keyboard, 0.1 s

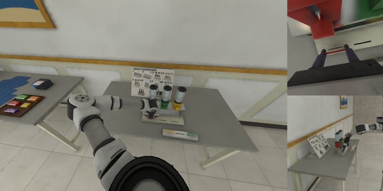R 60 663 451, 4 95 30, 99 0 -13, 59. Base. Head 7 44. Camera 721, 0 69 72, 100 0 0

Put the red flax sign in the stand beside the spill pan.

> f2 x8
